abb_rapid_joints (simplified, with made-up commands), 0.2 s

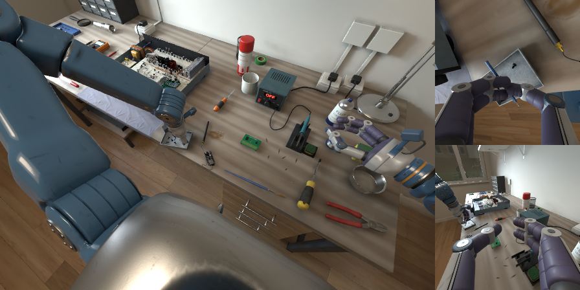R joints 149 25 127 -89 58 107, 518 -81 240, 41 90 -17, 91 -41 0, 19, tips 0 -18 145, 12 17 147, -12 18 147. L joints 156 56 140 71 59 -43, 387 371 41, 16 26 -95, -34 -89 -31, 0, tips 0 7 129, 12 -4 130, -12 -6 130. Torso joints 621. Camera 135 35 607, 44 27 -86, 51 -86 -1
T_ROB_R: MoveAbsJ [148.9,24.7,126.7,-89.1,57.6,107.3], v10, fine, tool0;
T_ROB_R: g_MoveTo 18.7;
T_ROB_R: Set_thumb [0.0,-18.2,145.5];
T_ROB_R: Set_index [11.5,17.5,146.7];
T_ROB_R: Set_middle [-11.5,17.7,146.7];
T_ROB_L: MoveAbsJ [156.4,56.4,139.5,71.5,58.6,-43.1], v10, fine, tool0;
T_ROB_L: g_MoveTo 0.0;
T_ROB_L: Set_thumb [0.0,6.8,129.1];
T_ROB_L: Set_index [11.5,-3.7,129.5];
T_ROB_L: Set_middle [-11.5,-5.8,130.0];
Set_torso [620.7];

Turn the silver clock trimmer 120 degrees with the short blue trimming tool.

T_ROB_R: g_MoveTo 18.9;
T_ROB_R: Set_thumb [0.0,-18.9,145.2];
T_ROB_R: Set_index [11.5,18.2,146.2];
T_ROB_R: Set_middle [-11.5,18.4,146.2];
T_ROB_L: MoveAbsJ [156.4,56.3,139.5,71.5,58.6,-43.0], v10, fine, tool0;
T_ROB_L: Set_thumb [0.0,5.9,128.6];
T_ROB_L: Set_index [11.5,-3.5,129.9];
T_ROB_L: Set_middle [-11.5,-3.2,128.3];
